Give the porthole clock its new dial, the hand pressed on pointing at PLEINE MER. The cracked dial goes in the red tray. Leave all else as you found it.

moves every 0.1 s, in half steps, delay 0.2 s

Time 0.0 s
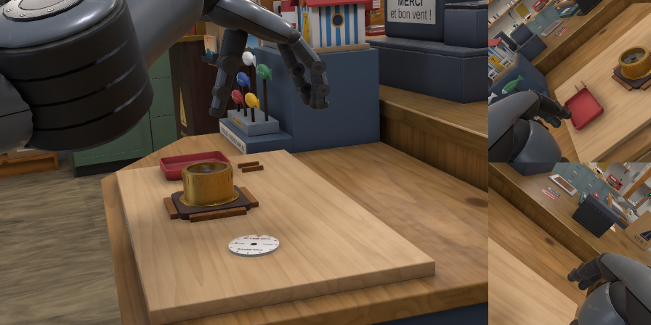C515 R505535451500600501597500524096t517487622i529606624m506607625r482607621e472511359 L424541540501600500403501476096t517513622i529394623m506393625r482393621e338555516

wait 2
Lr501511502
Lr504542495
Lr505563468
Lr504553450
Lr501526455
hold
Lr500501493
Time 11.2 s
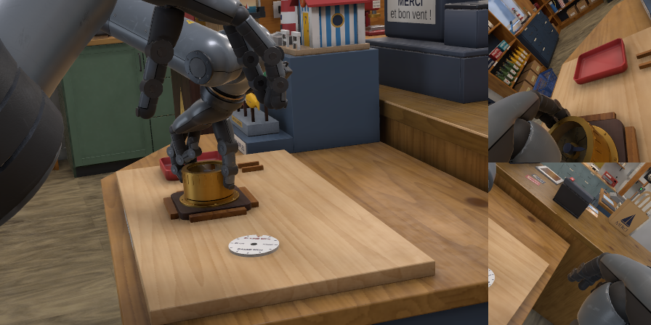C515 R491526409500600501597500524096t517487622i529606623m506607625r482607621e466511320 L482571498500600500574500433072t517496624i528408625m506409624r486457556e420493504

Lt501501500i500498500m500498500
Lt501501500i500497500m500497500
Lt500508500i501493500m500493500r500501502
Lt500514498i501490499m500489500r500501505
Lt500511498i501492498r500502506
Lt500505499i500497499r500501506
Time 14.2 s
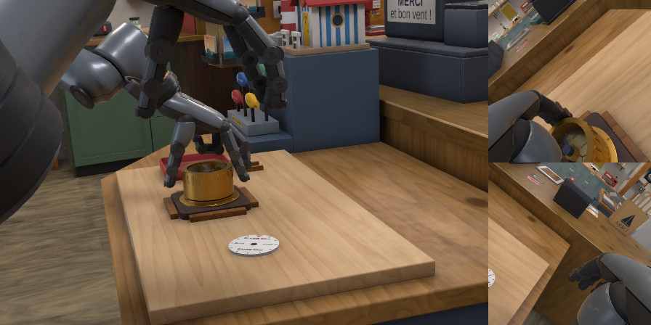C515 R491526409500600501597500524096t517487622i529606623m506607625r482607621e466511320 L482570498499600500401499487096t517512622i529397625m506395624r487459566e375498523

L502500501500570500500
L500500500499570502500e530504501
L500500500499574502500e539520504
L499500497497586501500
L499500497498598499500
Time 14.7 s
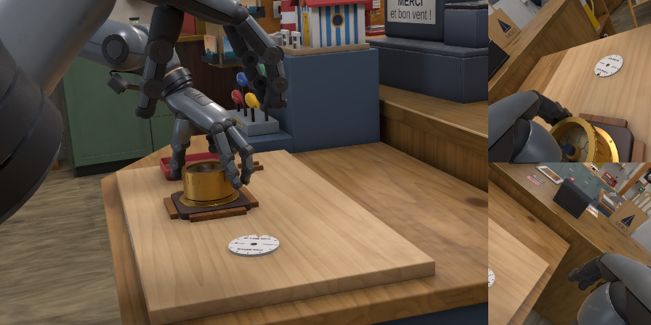C515 R491526409500600501597500524096t517487622i529606623m506607625r482607621e466511320 L482570499500600500414500551096t517512622i529397625m506395624r487459566e377498523

L501500498498604499500
L499500497499604502500
L499500497499604502500
L500502500500604500500
L499502502502604501500e585518461
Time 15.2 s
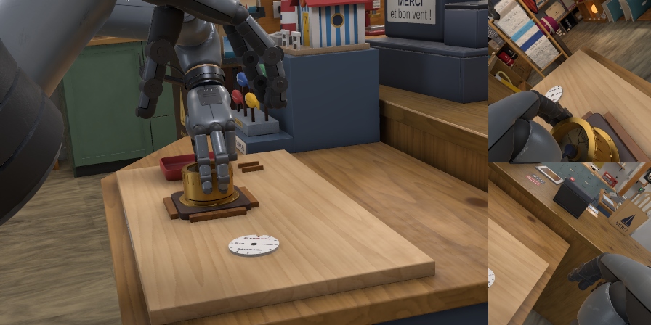C515 R491526409500600501597500524096t517487622i529606623m506607625r482607621e466511320 L482570498501600500486501599096t517512622i529397625m506395624r487459566e397504521

L497502501502594501500
L499500502502556501500
hold
L498500503503502502500
L497500501
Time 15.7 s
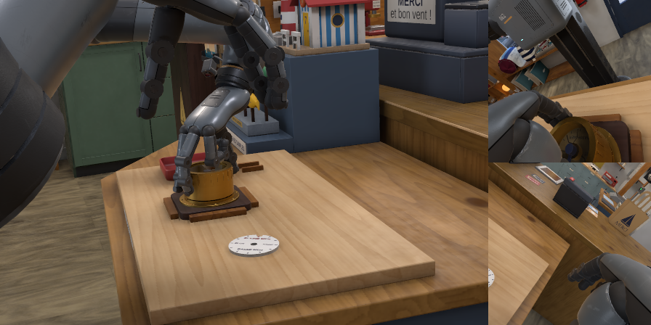C515 R491526409500600501597500524096t517487622i529606623m506607625r482607621e466511320 L483570498501600498564501577096t517512622i529397625m506395624r487459566e415509514

Lt500492501i500502500m500504500
L498502499t500486501i499508500m500510500
L497504501502500501500t500484501i499510500m500513500
Lt500494500i499508499m500513500
Lt500500501i499506499m500506500
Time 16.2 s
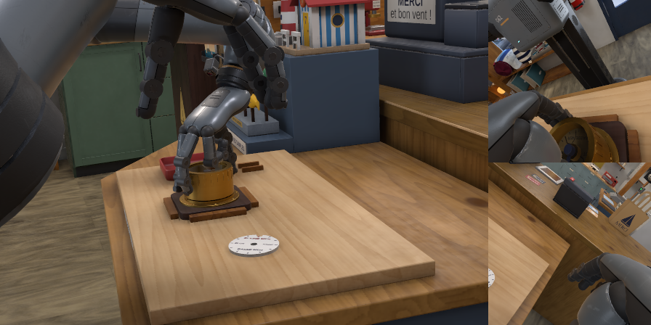C515 R491526409500600501597500524096t517487622i529606623m506607625r482607621e466511320 L482571498500600500565500576088t517505623i528401626m506399624r487459566e415509513

Lt500496500i500498499m500500501
L500500500500490500500t501484500i500502500m500504500r500500499
L500500500502452501500t501473499i500507501m500509500r500500497e470488515
L498500499502414501500t502468497i499512501m500514498
L497498498501398498500i499513501r500500497
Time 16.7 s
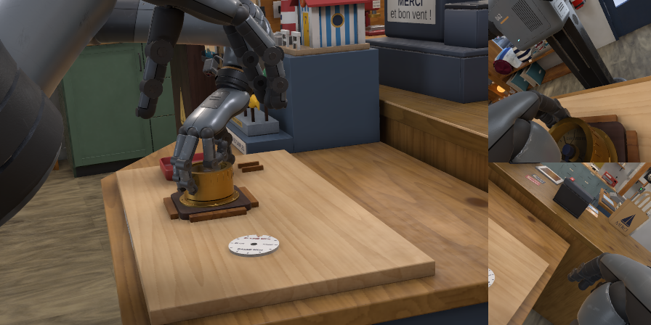C515 R491526409500600501597500524096t517487622i529606623m506607625r482607621e466511320 L482571499499600501559500581073t517498623i528408624m506408625r487459566e413508515

L497498498501396498500r500500497e411478534
L498498499501396498500m500514499
L499498497501396498500m500515499r500500497
L498498499501398498500r500500497
L500500500503402499500e423480506
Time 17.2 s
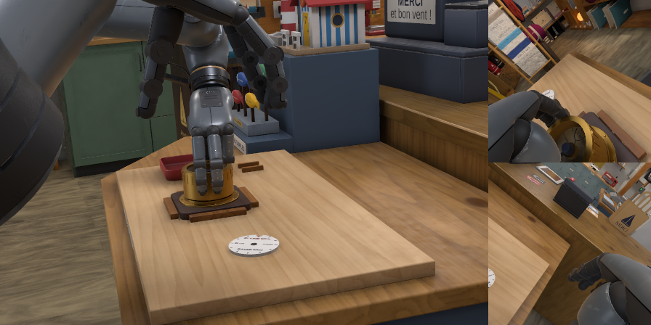C515 R491526409500600501597500524096t517487622i529606623m506607625r482607621e466511320 L482571499499600501478499598071t516496623i528408625m506408624r487459562e395504522

L500500500503412499500t503472497r500499497
L500498500503422499500
L502498501503426499500
L502498501503426499500r500499499
L501498498503426499500
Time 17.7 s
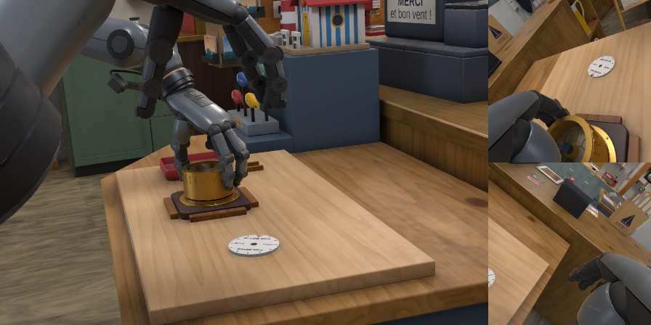C515 R491526409500600501597500524096t517487622i529606623m506607625r482607621e466511320 L482571499499600500408499540071t516496623i528408625m506408625r487458557e374501524

L501498498502422501500
L503498499502412501500t503473498r500499500
L502498501503404499500e545494498
L502496501501398498500t503474498i499512500m500514498
L502496501501396498500
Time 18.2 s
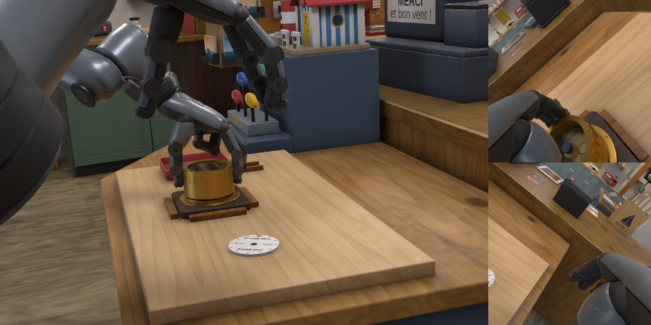C515 R491526409500600501597500524096t517487622i529606623m506607625r482607621e466511320 L482571498499600500406499466072t517496624i528408625m506408625r486457556e378502524

L502496501502396501500e594486478
L502494501502398501500
L502494501502398501500t501474498i499511501m500512499
L501494503502396501500t501475498e585494461
L499494502502396501500
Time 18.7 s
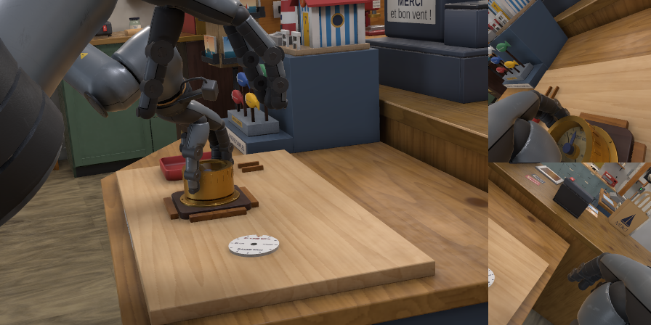C515 R491526409500600501597500524096t517487622i529606623m506607625r482607621e466511320 L482571498500600500466500406072t517496624i528408625m506408624r486457557e396500520

L499494502502398501500t501473498m500513499e569484452
L498496499502398501500t501471497i499512500e563462439
L498494499502412501500t502470497m500514498e548456440
L497492501500452500500
L499492502500486500500
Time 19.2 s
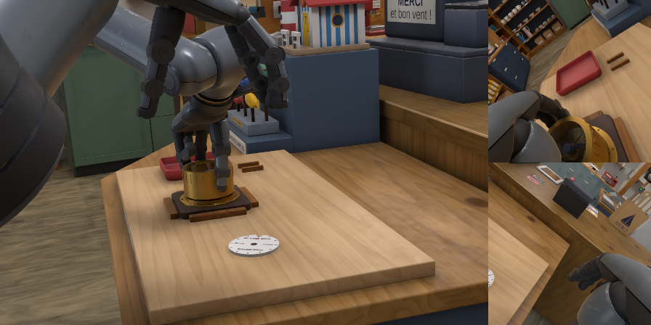C515 R491526409500600501597500524096t517487622i529606623m506607625r482607621e466511320 L482571499499600501565501424072t516496623i528409625m506408625r486457557e419494505

Lt503472498
Lt503473498i499511500m500513498
L498496499t502483500i500507501m500508500
Lt500497500i500501500m500501500e500490493
Lt500501500i500499500m500499500
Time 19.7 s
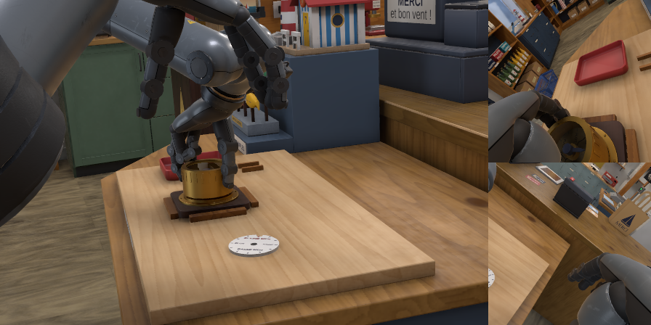C515 R491526409500600501597500524096t517487622i529606623m506607625r482607621e466511320 L482570499499600500574501433072t516497623i528409625m506408625r486457557e420493504

Lt500501500i500498500m500498500
Lt500501500i500498500m500498500
Lt500501500i500497500m500497500
Lt500508500i501493500m500493500r500501503
Lt501513499i501491500m500488500r500502506
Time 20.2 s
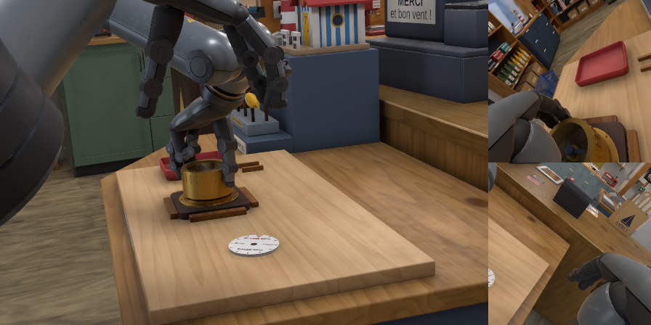C515 R491526409500600501597500524096t517487622i529606623m506607625r482607621e466511320 L482570499499600501574501433077t516500623i528406625m506406625r486457557e420492503

Lt501511499i501491499r500503507
Lt501505499i500496499m500495499r500502506
Lr500501504
Lt500499500m500501500r500500503
hold
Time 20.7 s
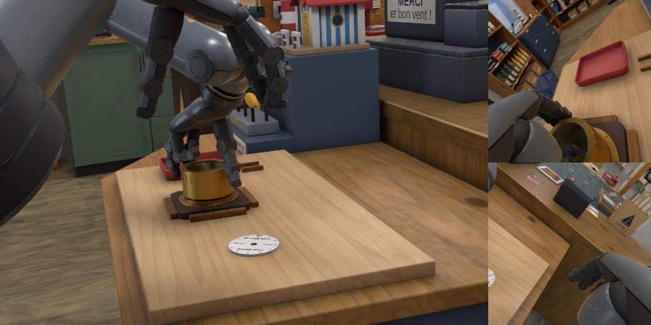C515 R491526409500600501597500524096t517487622i529606623m506607625r482607621e466511320 L482570499499600501574501433096t517512622i529397624m506394625r487460564e420492503

hold
L499500502500516500500e495486497
L498502503500556500500
L496502502498588499500
L496502500498600499500
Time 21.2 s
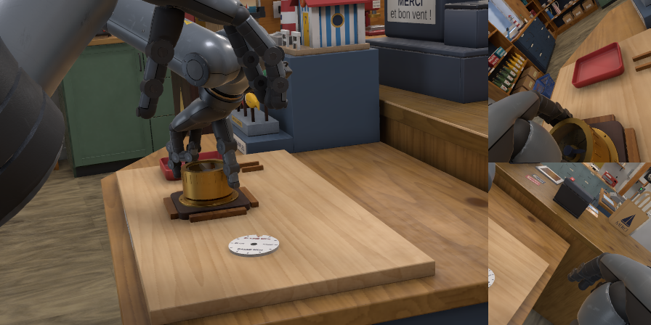C515 R491526409500600501597500524096t517487622i529606623m506607625r482607621e466511320 L482570499499600501567501425096t517511622i529399625m506395625r487460567e419491503

L497500501500602500500
L500500500500602500500
L503500499497602501500e415510543
L500500500497602501500
L500500500498602499500
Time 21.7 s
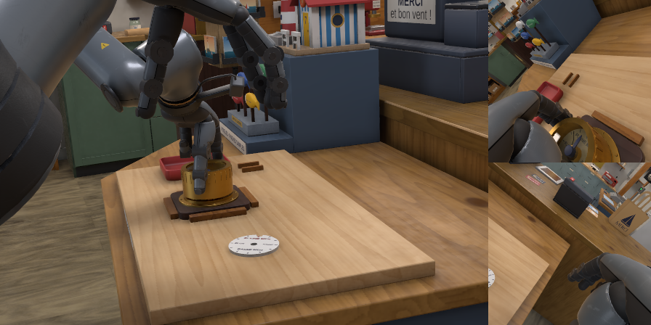C515 R491526409500600501597500524096t517487622i529606623m506607625r482607621e466511320 L482571499499600501478500403096t517511622i529399625m506395625r487460567e403490513

L499502502498602499500
L499502502497600501500
L499502502497596501500
L502500501498590499500
L502500501498582499500i500497499
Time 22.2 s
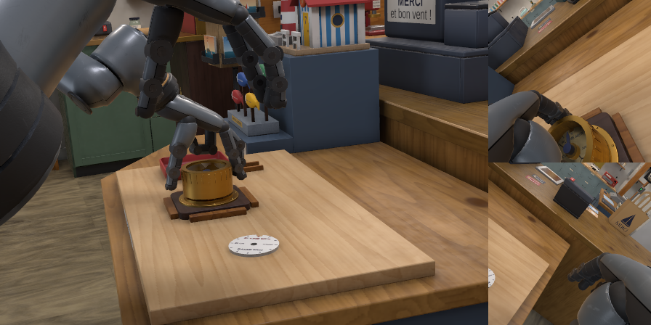C515 R491526409500600501597500524096t517487622i529606623m506607625r482607621e466511320 L481571499498600501404499472096t517511622i529398625m506395625r487460567e376498523

L501500503497574501500
L501500503497570501500
L502498501499570502500
L500500500500570500500i500499500e531506502
L501500498497574501500e538522506
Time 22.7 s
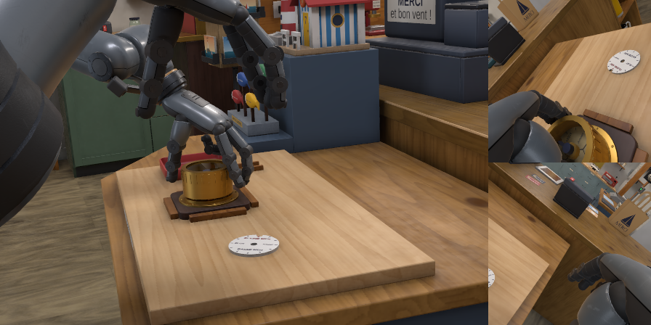C515 R491526409500600501597500524096t517487622i529606623m506607625r482607621e466511320 L482571499499600501406499535096t517511622i529396624m506395625r487460567e374498523

L498502499499586502500
L499500497497598501500
L502498497497604501500
L502500497499604502500
L501500498499604502500
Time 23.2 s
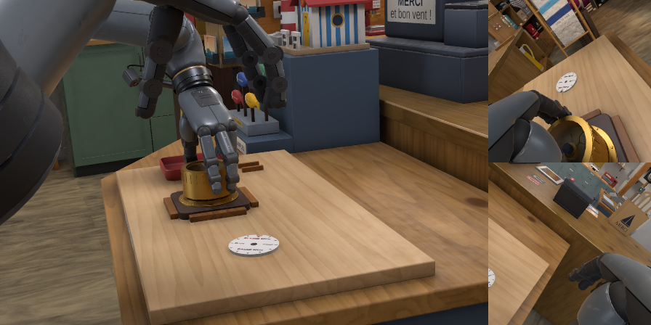C515 R491526409500600501597500524096t517487622i529606623m506607625r482607621e466511320 L482571499500600501460499592096t517511622i529395624m506395625r487460567e387502523

L498500499499604502500e592518465
L497502501501602503500
L500500500502590501500
L500500500502552501500
L499500502503516502500
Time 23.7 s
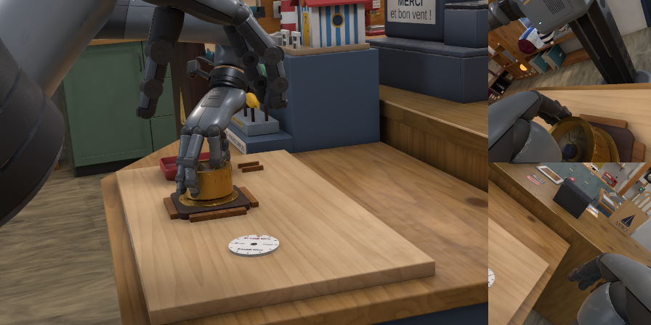C515 R491526409500600501597500524096t517487622i529606623m506607625r482607621e466511320 L482571498500600499559501581096t517511622i529395624m506395625r487460567e414509514

hold
hold
hold
hold
hold
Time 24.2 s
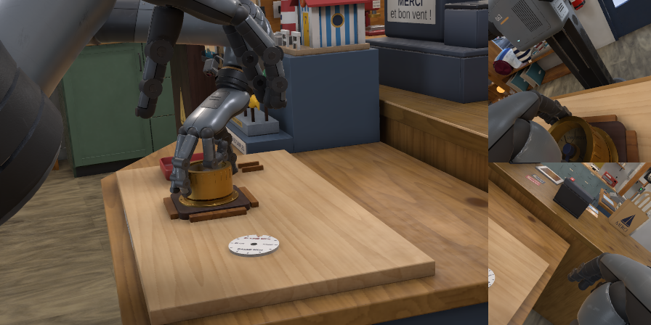C515 R491526409500600501597500524096t517487622i529606623m506607625r482607621e466511320 L482571499499600500564500577096t517511622i529395624m506395625r487460567e415509513

hold
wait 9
L499496502498500499500t500492501i499505501m500502500
L499492502t500487501i499511501m500508500
L499494502t500485501i499513500m500512500
Lt500493501i499511500m500512500
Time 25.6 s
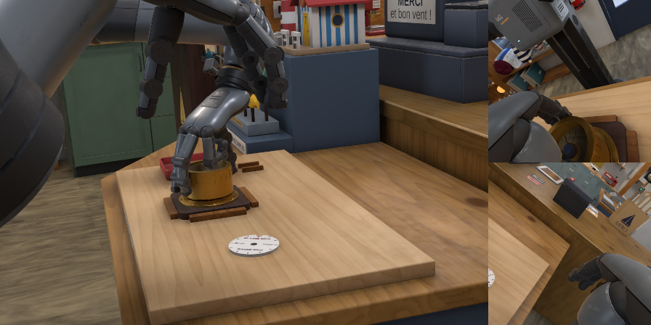C515 R491526409500600501597500524096t517487622i529606623m506607625r482607621e466511320 L482570499500600500564500577093t517507623i529398625m506396625r487460567e415509513

Lt500498500i500503500m500505500
L500500500500494500500i500499500m500505500
L500500500500458500500t500492500i500503500m500502500e473490514
L500500500500418500500t501481500i499509500m500507499r500500498
L497498501500400500500t502472498i499515500m500510499r500500497e422478536
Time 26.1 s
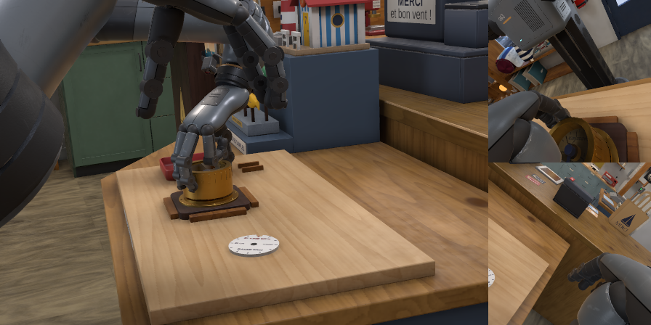C515 R491526409500600501597500524096t517487622i529606623m506607625r482607621e466511320 L482570499500600500559500580075t517499623i528407625m506408625r487460567e415509514

L497498501500398500500t502470498i499515500m500512499
L497498501500396500500t503470497i499516500m500513499r500500497
L498498499501396498500r500500497
L498500499501398498500t504471498e410476512
L497500501500402500500t504474498i499515500m500511499r500500497
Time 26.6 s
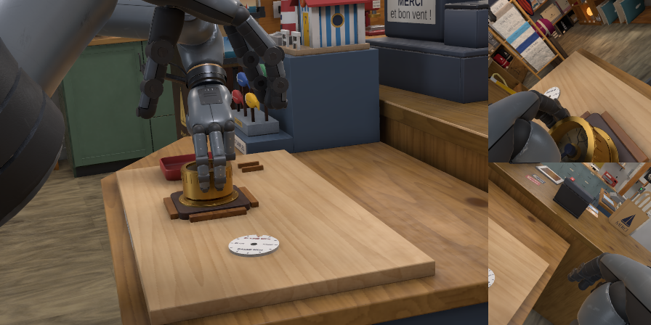C515 R491526409500600501597500524096t517487622i529606623m506607625r482607621e466511320 L482570499499600500470500596071t515496623i528408624m506409624r487460563e395504522

L499500502500410500500t503476498i499514500m500510499
L499502502502420501500t503477499r500499497
L500500500503426499500t502478499i499513500m500509499
L500500500501426498500t502479500r500499498
L500500500500426500500t501480500i499512501m500508500r500499498
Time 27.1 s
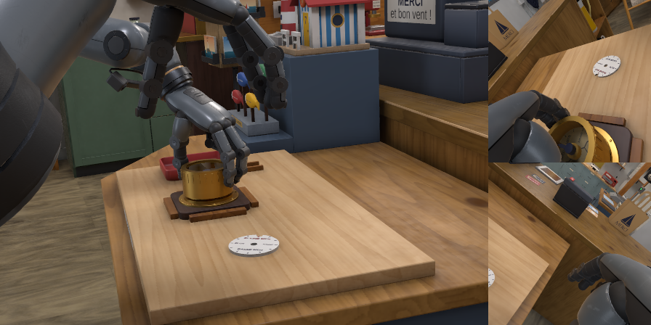C515 R491526409500600501597500524096t517487622i529606623m506607625r482607621e466511320 L482570499499600500409499542071t517496623i528408624m506409624r487459559e376501524

L500500500500424500500
L500500500500416500500t502475498i499514500m500510499r500499499
L502500501502406501500t502471497i499516500m500512499e539494500
L502500501502402501500t502471497i499517500m500513499r500499500
L502500501501398498500t502470497
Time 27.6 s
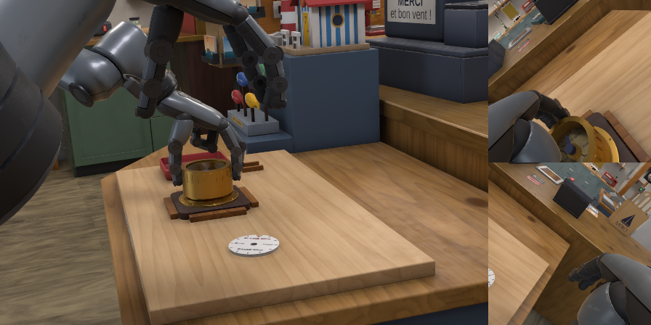C515 R491526409500600501597500524096t517487622i529606623m506607625r482607621e466511320 L481570499499600499405499469071t517496624i528408624m506409624r486458556e373502524

L503500502500396500500e589486482
L502500504502396501500
L501500503502398501500t503471498i499515500m500510499
L501498503499396502500e587492462
L501498503499396502500
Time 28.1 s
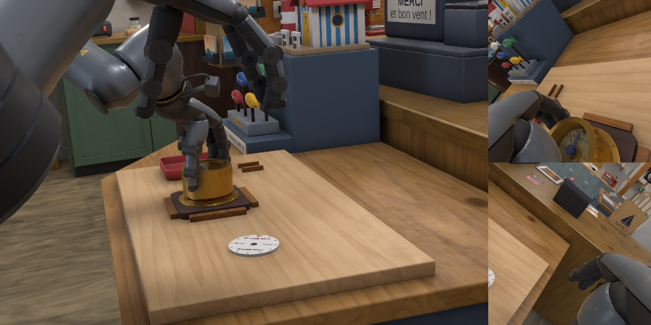C515 R491526408500600501597500524096t517487622i529606623m506607625r482607621e466511320 L481570499501600500471500404071t517497623i528409625m506410625r486457556e394499521

L501500503501396503500e573496457
L501500503501396503500e566474446
L501498503501406503500e556460440
L501494503500444500500e529466459
L499492502
